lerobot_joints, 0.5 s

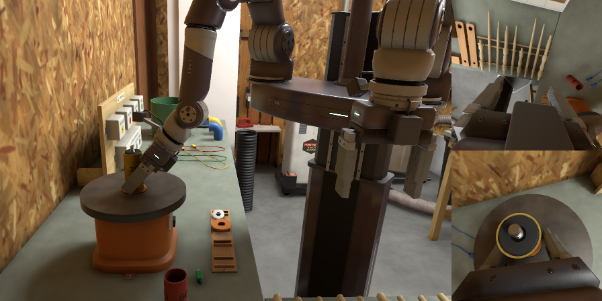R joints -2 25 65 82 -120 35 -12, 456 -286 193, 42 -48 -77, -75 -66 1, 65. L joints 10 19 17 116 0 28 35, 388 248 334, 1 0 -100, 71 -70 0, 94. Torso joints 855. Base. Camera 882 388 541, -71 -63 -32, -67 74 3
{"right_j1.pos": -1.8, "right_j2.pos": 25.3, "right_j3.pos": 64.7, "right_j4.pos": 81.5, "right_j5.pos": -120.3, "right_j6.pos": 34.9, "right_j7.pos": -12.0, "right_grip.pos": 69, "left_j1.pos": 10.2, "left_j2.pos": 18.5, "left_j3.pos": 16.6, "left_j4.pos": 116.4, "left_j5.pos": -0.1, "left_j6.pos": 28.1, "left_j7.pos": 35.2, "left_grip.pos": 100, "t1.pos": 855.5, "forward.pos": 0.0, "left.pos": 0.0, "turn_left.pos": 0.0}

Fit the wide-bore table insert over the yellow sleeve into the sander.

{"right_j1.pos": -1.8, "right_j2.pos": 25.3, "right_j3.pos": 64.7, "right_j4.pos": 81.5, "right_j5.pos": -120.2, "right_j6.pos": 34.9, "right_j7.pos": -12.0, "right_grip.pos": 52, "left_j1.pos": 10.2, "left_j2.pos": 18.5, "left_j3.pos": 16.6, "left_j4.pos": 116.4, "left_j5.pos": -0.1, "left_j6.pos": 28.1, "left_j7.pos": 35.3, "left_grip.pos": 100, "t1.pos": 855.4, "forward.pos": -0.1, "left.pos": 0.1, "turn_left.pos": 0.0}
